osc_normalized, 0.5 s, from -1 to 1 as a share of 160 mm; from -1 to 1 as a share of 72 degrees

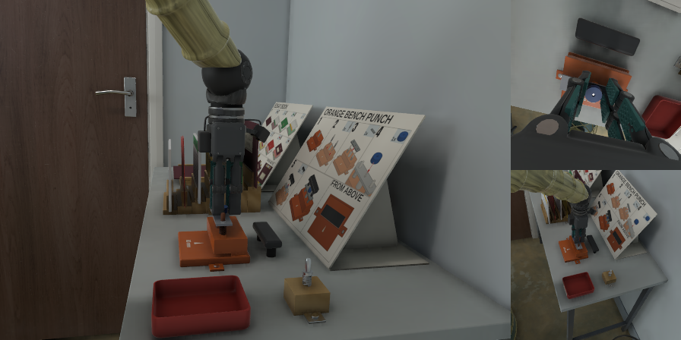R 705 38 94, 0 1 -100, 9 -100 -1, 29. Camera 672 -665 287, 12 98 -18, 99 -12 3

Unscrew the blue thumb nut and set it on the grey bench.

[-0.125, 0.040, 0.000, 0.000, 0.000, -0.002, 0.50]
